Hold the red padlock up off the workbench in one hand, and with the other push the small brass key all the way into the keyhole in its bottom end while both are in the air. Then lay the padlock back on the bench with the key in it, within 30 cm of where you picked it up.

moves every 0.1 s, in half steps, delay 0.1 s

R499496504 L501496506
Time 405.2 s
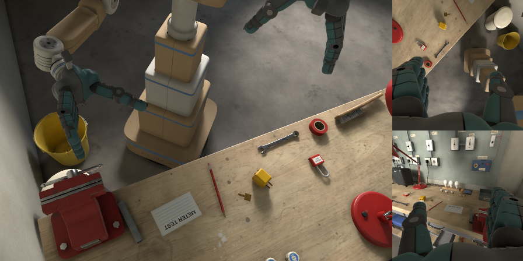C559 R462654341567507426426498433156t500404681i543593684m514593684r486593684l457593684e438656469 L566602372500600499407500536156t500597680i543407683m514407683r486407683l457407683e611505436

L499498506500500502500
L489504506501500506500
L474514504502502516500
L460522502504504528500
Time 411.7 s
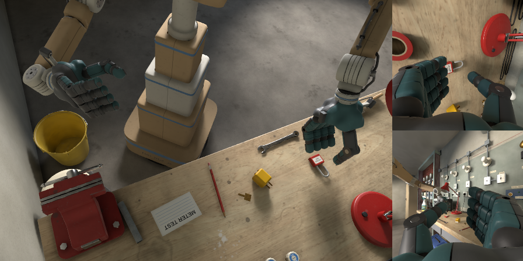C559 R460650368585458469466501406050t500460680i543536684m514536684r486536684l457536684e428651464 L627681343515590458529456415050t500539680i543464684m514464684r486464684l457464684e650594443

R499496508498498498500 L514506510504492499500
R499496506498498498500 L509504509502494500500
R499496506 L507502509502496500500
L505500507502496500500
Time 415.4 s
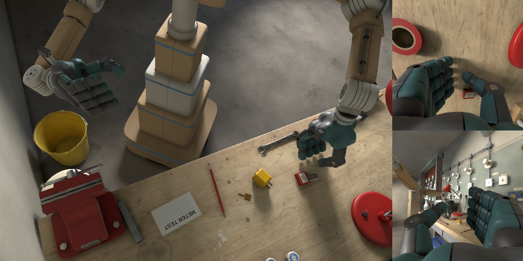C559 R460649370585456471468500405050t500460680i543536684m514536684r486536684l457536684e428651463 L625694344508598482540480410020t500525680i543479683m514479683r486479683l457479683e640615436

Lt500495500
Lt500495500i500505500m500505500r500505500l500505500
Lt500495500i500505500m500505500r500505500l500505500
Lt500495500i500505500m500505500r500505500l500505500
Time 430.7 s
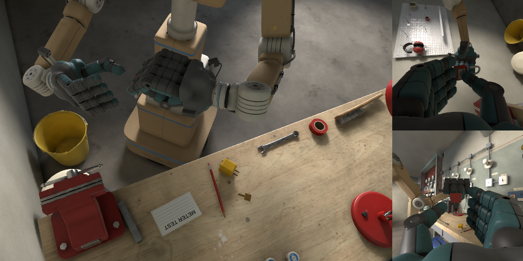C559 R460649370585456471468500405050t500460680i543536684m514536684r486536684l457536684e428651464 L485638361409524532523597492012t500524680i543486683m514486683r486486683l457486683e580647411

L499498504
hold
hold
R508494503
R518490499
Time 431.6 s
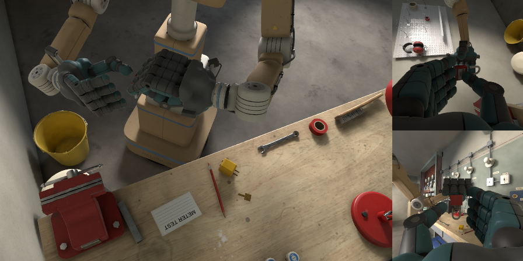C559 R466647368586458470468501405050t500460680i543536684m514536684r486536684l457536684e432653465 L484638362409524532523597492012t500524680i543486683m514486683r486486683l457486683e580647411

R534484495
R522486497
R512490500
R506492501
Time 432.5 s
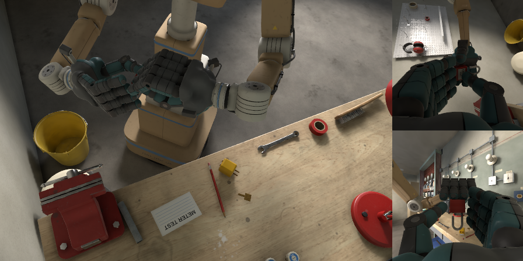C559 R475644366586460470468501405048t500461680i543535684m514535684r486535684l457535684e438654465 L485638362409524532523597492012t500524680i543486683m514486683r486486683l457486683e580647411

Rt500505500i500495500m500495500r500495500l500495500
Rt500505500i500495500m500495500r500495500l500495500
Rt500505500i500495500m500495500r500495500l500495500
Rt500505500i500495500m500495500r500499500l500495500
Rt500499500i500495500m500499500r500501500l500495500 Lm500508498r500508498
Rt500499500i500494500l500494500
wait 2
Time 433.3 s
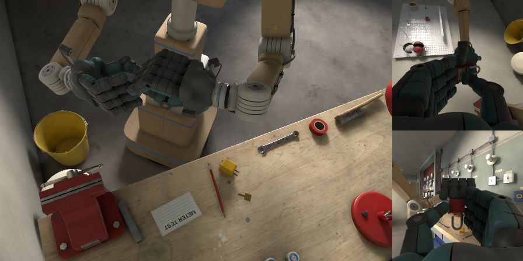C559 R475644366586460470467501405037t500465681i543528684m514528684r486528684l457528684e438654465 L485638362409524532523597492012t500524680i543486683m514486683r486486683l457486683e580647411

Ri500494499l500494499
Ri500493499l500493499
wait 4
Rt500510497i500495498m500495498r500495498l500495498
Rt500520493i500490497m500490497r500490497l500490497
Rt500529490i500487496m500487496r500487496l500487496
Rt500527490
R501496506m500487496r500487496
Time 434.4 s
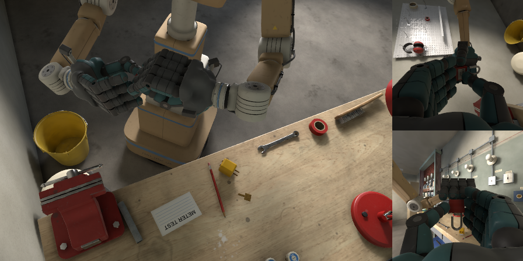C559 R475644366586460470467501406033t500467680i543526684m514526684r486527684l457526684e438654465 L485638362409524532523597492013t500524680i543486683m514486683r486486683l457486683e580647411

hold
Rt500525491
hold
Lt500477490i500508497m500506498r500506498l500508497
Lt500492497i500503499m500502499r500502499l500503499
Lt500501500i500499500m500499500r500499500l500499500
Lt500501500i500498500m500498500r500498500l500498500
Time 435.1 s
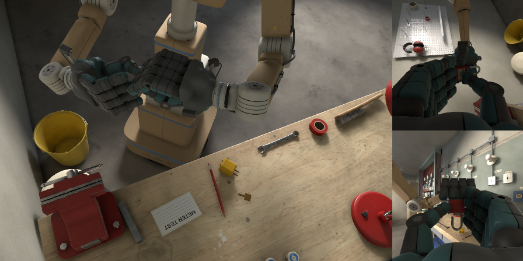C559 R475644366586460469467501406033t500468679i543527684m514527684r486527684l457526684e438654465 L485638362408524532523597492013t500524680i543486683m514486683r486486683l457486683e580647412

Lt500502500i500498500m500498500r500498500l500498500
Lt500503500i500497500m500497500r500497500l500497500
Lt500507500i500493500m500492500r500492500l500493500
Lt500509500i500489500m500489500r500489500l500489500
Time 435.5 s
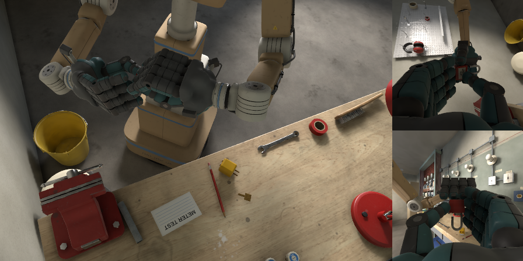C559 R475644366586460470467501405033t500468679i543526684m514527684r486527684l457526684e438654465 L485638362408524532523597492017t500526680i543484683m514484683r486484683l457484683e580647411

Lt500507499
Lt500503499
Lt500499499
Lt500498500
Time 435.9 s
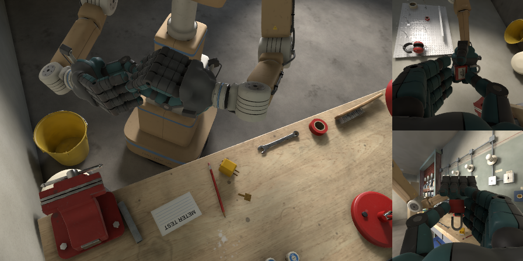C559 R475644366586460470468501405033t500468679i543526684m514527684r486527684l457526684e438654465 L485638362409524532523597492034t500533680i543473683m514473683r486473683l457473683e580647411

L500496502
L504496501
L510494501
L522490495
L535488489
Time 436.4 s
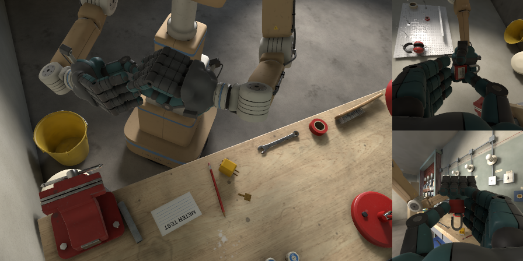C559 R475644366586460470468501405033t500468679i543526684m514527684r486527684l457526684e438654465 L486638361409524532523597492033t500531680i543473683m514473683r486473683l457473683e581647411

L552488483499498496500
L567492476503494492500t500503500i500496500m500496500r500496500l500496500
L578504469507488479500t500509500i500490500m500490500r500490500l500490500
L582520464511482466500t500510500i500489500m500489500r500489500l500489500
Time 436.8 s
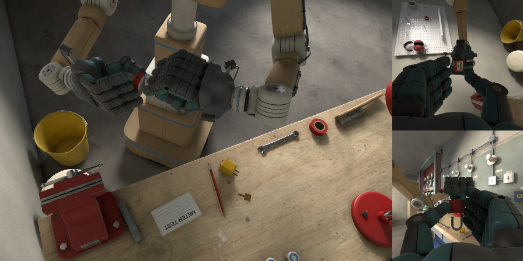C559 R475644366586460470468501405033t500468679i543526684m514527684r486527684l457526684e438654465 L497636357409527530526596493033t500531680i543472683m514472683r486472683l457472683e591642409

L575538461516476453500
L567554460519468445500
L561564463518462441500t500503500i500499500m500499500r500499500l500499500
L558570466516458439500
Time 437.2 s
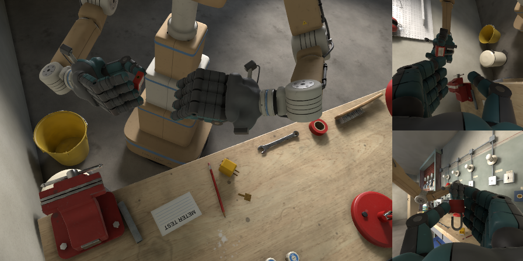C559 R475644366586460470468501405033t500468679i543526684m514527684r486527684l457526684e438654465 L514645347417553519556582512052t500540680i543462683m514462683r486462683l457462683e602635407

L558572468516454441500
L558570468514452441500
L560570469512448442500
L561568473510444444500
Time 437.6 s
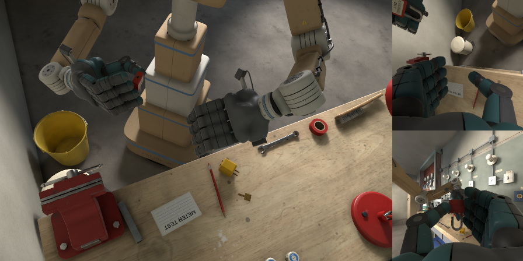C559 R475644366586460470468501405033t500468679i543526684m514527684r486527684l457526684e438654465 L528662339445583504576548544054t500541680i543462683m514462683r486462683l457462683e600635406

L563562477507444447500
L560554480505446451500
L548542485503456461500
L535528491500468472500
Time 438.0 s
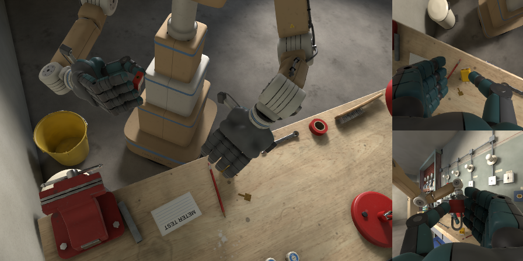C559 R475644366586460470467501405033t500468679i543526684m514527684r486527684l457526684e438654465 L543676333481598495562516577054t500541680i543462683m514462683r486462683l457462683e591640406

L518512498500482484500
hold
hold
hold
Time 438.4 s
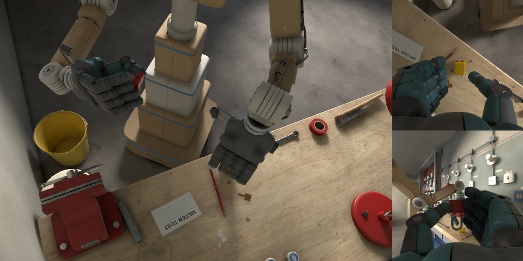C559 R475644366586460470468501405033t500468679i543526684m514527684r486527684l457526684e438654465 L549681331495600494551507586054t500541680i543462683m514462683r486462683l457462683e586642406

hold
hold
L496498503
hold
hold
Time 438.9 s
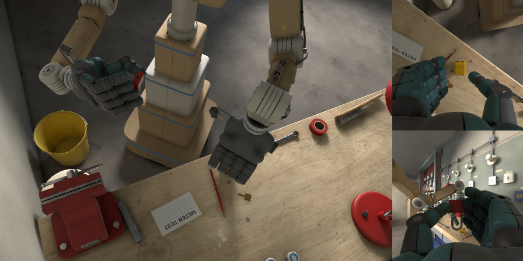C559 R475644366586460470468501405033t500468679i543526684m514527684r486527684l457526684e438654465 L548681331496600494551507586054t500541680i543462683m514462683r486462683l457462683e586642406

hold
L501506504500500498500t500496500i500504500m500504500r500504500l500504500
L501518506t500498500i500501500m500501500r500501500l500501500
L499532506i500501500m500501500r500501500l500501500
L501540506t500499500
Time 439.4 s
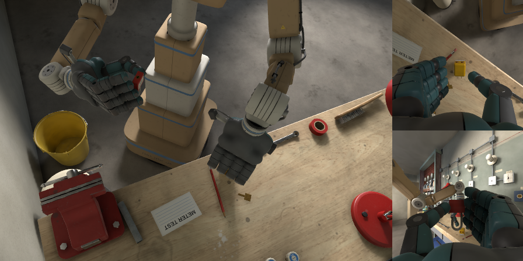C559 R475644366586460470468501405033t500468679i543526684m514527684r486527684l457526684e438654465 L548683331496600494551507586050t500540680i543463683m514463683r486463683l457463683e585643407

L501538506t500496499i500502500m500502500r500502500l500502500
Rt500524492m500486495r500486495 L499528504t500499500i500499500m500499500r500499500l500499500
L498516502t500496499i500501500m500501500r500501500l500501500
L501508504t500499500i500501500m500501500r500501500l500501500
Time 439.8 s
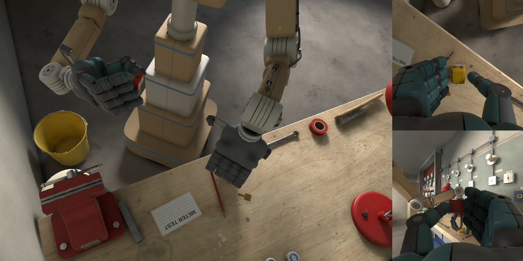C559 R475644366586460470468501405033t500468679i543526684m514527684r486527684l457526684e438654465 L549692332496600494551507586048t500538680i543464683m514464683r486464683l457464683e583645410

Lt500498500i500501500m500501500r500501500l500501500
L498498502t500495500i500502500m500502500r500502500l500502500
L498496502t500499500
Lt500496500i500504500m500504500r500504500l500504500
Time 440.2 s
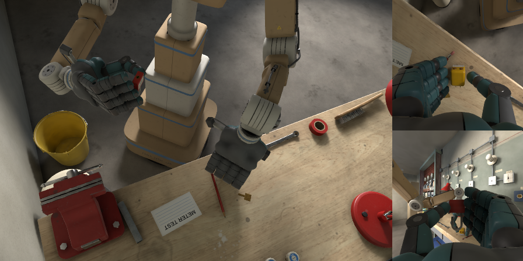C559 R475644366586460470468501405033t500468679i543526684m514526684r486527684l457526683e438654465 L549694332496600494551507586046t500536680i543464683m514464683r486464683l457464683e583646411

Lt500496500i500504500m500504500r500504500l500504500
Li500504500m500504500r500504500l500504500
Li500504500m500504500r500504500l500504500
Lt500497500i500504500m500504500r500504500l500504500
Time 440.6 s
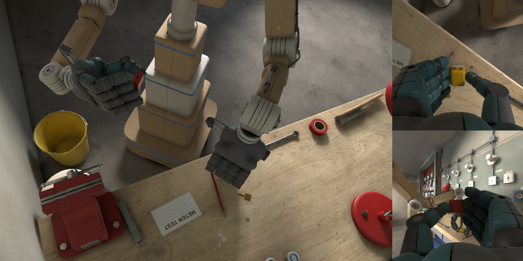C559 R475644366586460470468501405033t500468679i543526684m514526684r486527684l457526683e438654465 L549694332496600494551507586037t500532680i543469683m514469683r486469683l457469683e583646411

Lt500497500i500504500m500504500r500504500l500504500
L498496502500500498500i500504500m500504500r500504500l500504500
Lt500502500i500504500m500499500r500499500l500504500
Li500504500l500504500
Lt500501500i500504500l500504500
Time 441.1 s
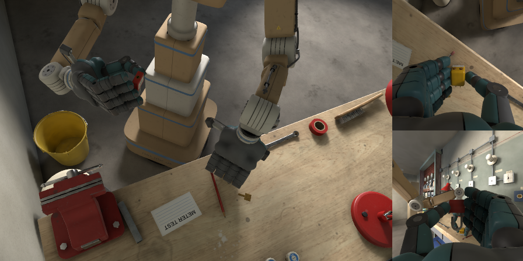C559 R475644366586460470468501405033t500468679i543526684m514526684r486527684l457526683e438654465 L549693332497600494551507586033t500531680i543473683m514473683r486473683l457473683e583646410

Lt500501500
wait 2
Li500504500l500504500
hold
Lt500498500i500501500m500501500r500501500l500501500
L501496504t500495499i500502500m500502500r500502500l500502500
Lt500492498i500503499m500503499r500503499l500503499
Lt500492498
Lt500492498i500503499m500504499r500504499l500503499
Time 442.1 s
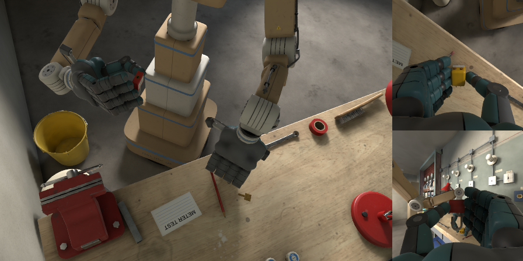C559 R475644366586460470468501405033t500468679i543526684m514526684r486527684l457526683e438654465 L549694332497600494551507586032t500532680i543474683m514474683r486474683l457474683e583646410

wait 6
L500488502
L502482502500502500500
L514478498500504500500
L530478496500506500500
